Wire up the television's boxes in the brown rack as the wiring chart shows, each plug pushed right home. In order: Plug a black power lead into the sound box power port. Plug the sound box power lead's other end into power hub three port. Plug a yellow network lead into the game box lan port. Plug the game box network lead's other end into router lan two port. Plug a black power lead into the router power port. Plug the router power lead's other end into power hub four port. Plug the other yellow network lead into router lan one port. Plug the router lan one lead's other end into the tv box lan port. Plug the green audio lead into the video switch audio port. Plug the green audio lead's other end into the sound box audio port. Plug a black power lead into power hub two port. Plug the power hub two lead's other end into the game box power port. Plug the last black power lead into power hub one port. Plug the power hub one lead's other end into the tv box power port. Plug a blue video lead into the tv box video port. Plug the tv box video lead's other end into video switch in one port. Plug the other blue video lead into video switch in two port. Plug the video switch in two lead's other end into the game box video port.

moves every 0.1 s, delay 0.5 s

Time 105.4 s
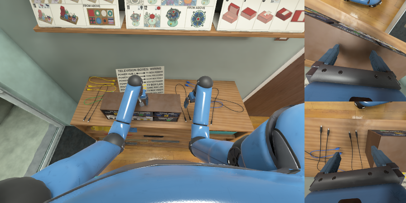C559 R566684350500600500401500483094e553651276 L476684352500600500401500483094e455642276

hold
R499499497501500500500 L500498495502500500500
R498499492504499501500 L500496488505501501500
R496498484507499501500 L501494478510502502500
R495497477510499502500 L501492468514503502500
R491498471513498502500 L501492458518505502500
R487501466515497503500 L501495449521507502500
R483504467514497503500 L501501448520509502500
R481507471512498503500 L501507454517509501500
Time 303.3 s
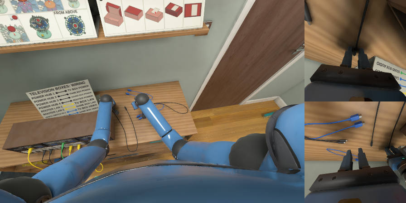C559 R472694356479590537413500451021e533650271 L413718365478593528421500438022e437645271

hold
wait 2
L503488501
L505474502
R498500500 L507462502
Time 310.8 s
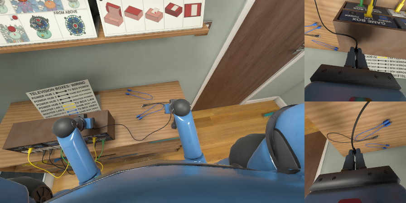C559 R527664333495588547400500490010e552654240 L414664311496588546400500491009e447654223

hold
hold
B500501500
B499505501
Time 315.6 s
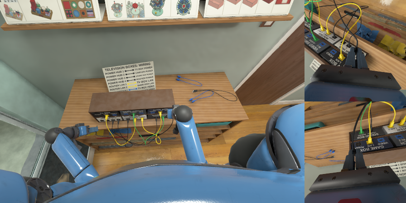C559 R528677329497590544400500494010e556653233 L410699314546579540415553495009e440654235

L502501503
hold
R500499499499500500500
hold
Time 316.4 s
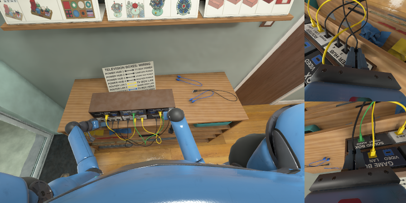C559 R525692335497590542400500493010e554653237 L417712327551577539418557494009e435653242

L499499501
L498500503
L498500505
L499499505
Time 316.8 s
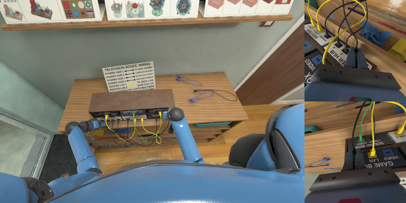C559 R525692335497591542400500493010e554653237 L417713327551577539418557494009e435653242

L499499505
L500499505
L500499506501499500500
L500499507
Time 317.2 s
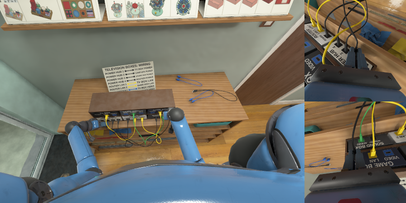C559 R526692335497591542400500493010e554653237 L416713328551577539418557494009e434653243

L499499508
L499499509
hold
L499499506
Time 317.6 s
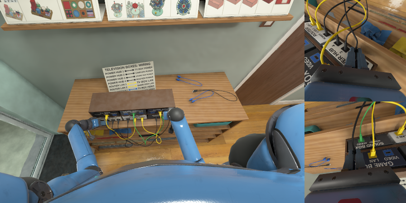C559 R526692335497591542400500493010e554653237 L416712330551577539418557494009e433653244

hold
hold
hold
R499500502
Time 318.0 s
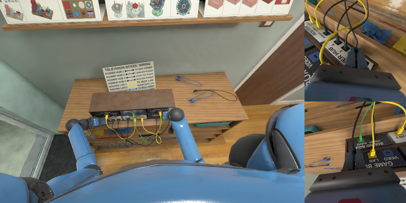C559 R526692336497591542400500493010e554653237 L416713332551577539418557494009e433653246

R499500504
R498500505
R499500506
R500501506
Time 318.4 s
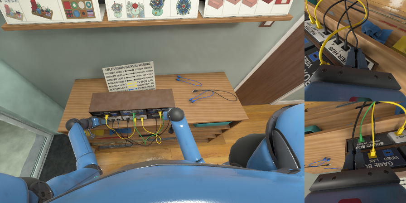C559 R526692336497591542400500493010e554653237 L416713332551577538418557494009e433653246

R500500506501500500500
R500500507
R500500508
R500500508
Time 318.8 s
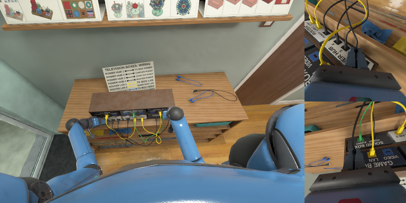C559 R525691337497591542400500493010e553654239 L416713332551577538418557494009e433653246

R500500510
R499501510
R500500508
R500500507
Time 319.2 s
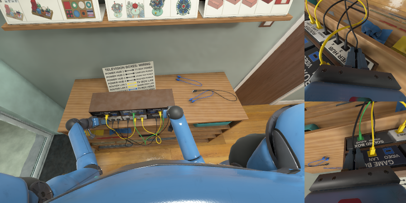C559 R525691339497591542400500493010e553654241 L416713332551577539418557494009e433653247

hold
hold
R500499504501500500515 L500499503501500500514
R500499502501500500512 L500499501501500500512
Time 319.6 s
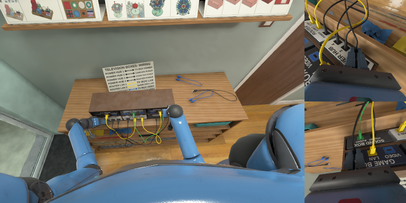C559 R525692340497591541400500493010e552654242 L416713332551577539418557494009e433653247

R500499501 L501499500
R500499501 L501499500
R500500499
R500498497 L499499498
R500490494 L494492494
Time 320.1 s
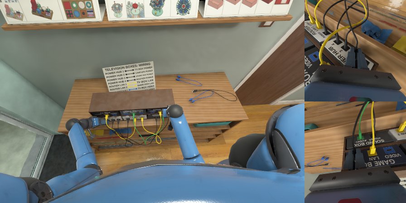C559 R525692339497591541400500493010e552654241 L416712331551577538418557494009e433653245

R500482490 L489483490501499501500
R501478487 L484472485500496503500
R501479486 L483464481500492505500
R500486491500499501500 L486458482499486508500
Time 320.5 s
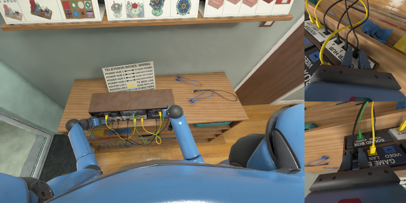C559 R525691339497591542400500493022e552654240 L416712331551577539418557494021e433653245

R500493497500496501500 L492458485497482510500
R499495502499491501500 L501466491492481511500
R497493505498486501500 L510478497488481510500
R496491507498483501500 L514484503487480510500
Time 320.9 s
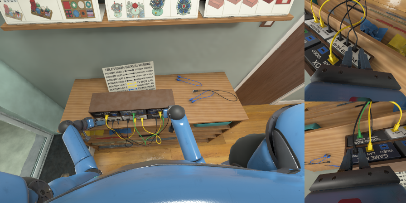C559 R525683334497591542400500493022e554653237 L410701325545578543416554489021e436654239

R496490508500482501500 L514485505489479511500
R497489508501480501500 L515483506493479511500
R498487508502479502500 L517481506496478511500
R498485507503479502500 L518479507500477511500
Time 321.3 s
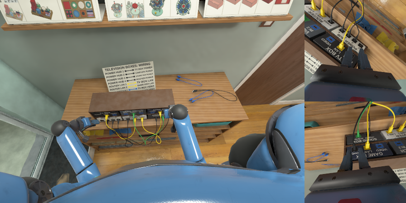C559 R524680334490591540402498480022e552654239 L409686321519588543416537461021e442654232

R499485507504480502500 L518477508504478511500
R500486506505482502500 L517477507506480509500
R501488505505485501500 L515478505507483507500
R501490504504488501500 L512482503507487506500
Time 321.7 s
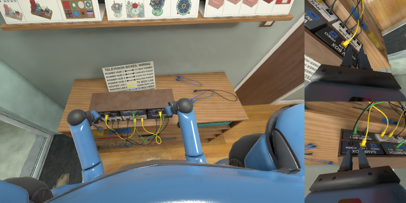C559 R523675337477590536412497452022e550654244 L417679323491594533429518431021e443654232

R500492503503491501500 L509486502506490504500
R500496501502495500500 L506493501504495502500
R500499500 L502498500
hold
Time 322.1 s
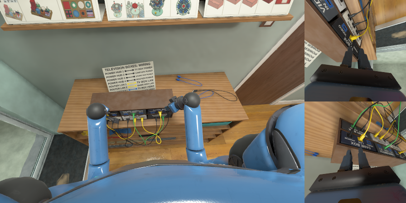C559 R523669340465587534429499430022e549654249 L424669325468588534451515414021e443654235

hold
hold
B501497500
B502490499
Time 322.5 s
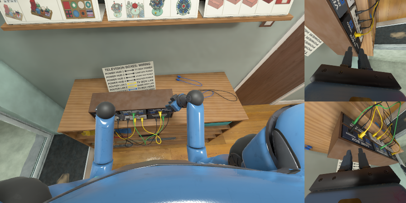C559 R523667341462586534436501424022e549654251 L427665326461585536458519411021e443654235

B503482498
B504475497
B506468496
B507461495
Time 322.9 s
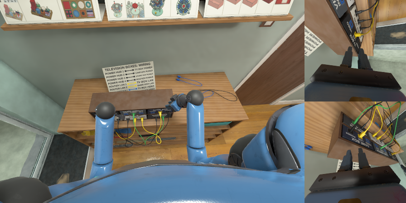C559 R523666341462586534435501424022e549654251 L427665326461585536458519411021e444654236

B508456495
B509451495
B510446494
B511442493
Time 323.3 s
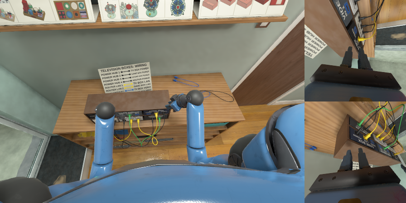C559 R523666341462586534435501424022e550654251 L427665326461585536458519411021e444654236

B512439493
B512435492
B512433492
B512434492
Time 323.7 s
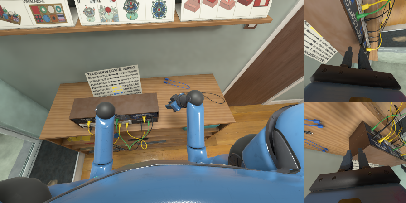C559 R523666341462586534435501424022e550654251 L427665326461585536458519411021e444654236

B512434492
B512434492
B512436493
B511438493
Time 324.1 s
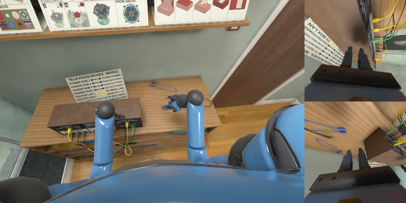C559 R523667341462586534435501424022e549654251 L427665326461585536458519411021e443654235

B510441493
B510445494
B510450494
B508455495
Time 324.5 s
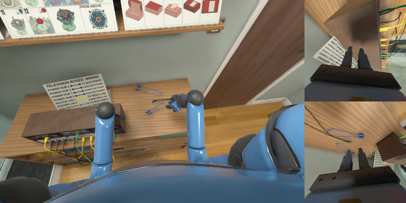C559 R523667341462586534435501424022e549654251 L426665326461585536458519411021e443654235

B507461495
B506467496
B505474497
B504481498
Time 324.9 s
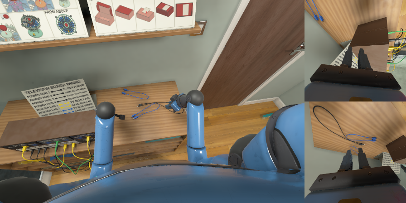C559 R523667341462586534435501424022e548654251 L426665326461585536458518411021e442654235

B502488499
hold
hold
hold
